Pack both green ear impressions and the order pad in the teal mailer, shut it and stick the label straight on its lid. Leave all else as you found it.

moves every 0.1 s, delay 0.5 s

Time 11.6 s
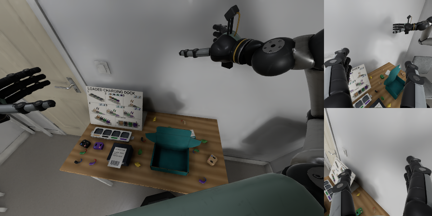C550 R531538364454520586583474550126t500425645i523574647m500574647r477574647e621567303 L414551312574507566567500425126t500576645i523426647m500426647r477426647e372600213 E487550

hold
Li500495498r500495498
Li500487494r500487494
Li500481490r500481490
Li500485491r500485491
Li500487491r500487491
Li500488491r500488491
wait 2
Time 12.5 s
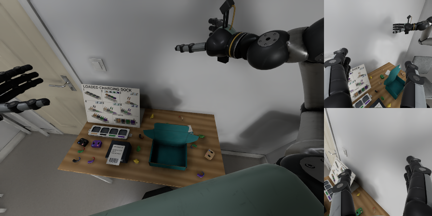C550 R530538365454520586582474550126t500425645i523574647m500574647r477574647e621567304 L414551311574507567567500426126t500576645i523418643m500426647r477418643e372600213 E486550

R500499499490505520500e513486489 L503513499501504505500t500498500m500502500
R500499499479509540500e522472478 L506528499503507509500t500495500m500505500
R501499498475511547500e517479484 L508533498503509510500t500492500m500508500
R501499497475511548500 L508533498503509511500t500490500m500510500
R500499498475510547500 L507533500503509511500t500490500m500510500
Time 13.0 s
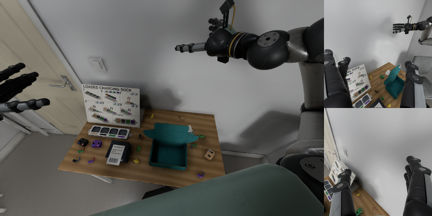C550 R530538365454520586582474550126t500425645i523574647m500574647r477574647e621567304 L414551311574507567567500426126t500576645i523398630m500426647r477398630e372600213 E486550

R500500500475510547500 L507532500503509511500t500491500m500510500e489481492
R501500500474511547500e502495497 L508532499502508511500t500493500m500511500e486474489
R501499498475511547500 L508532498502508511500t500494500m500511500
R501498497475512548500 L509533498502508511500t500494499m500511500
R501500498475511547500 L509532499502508511500t500493499m500511495
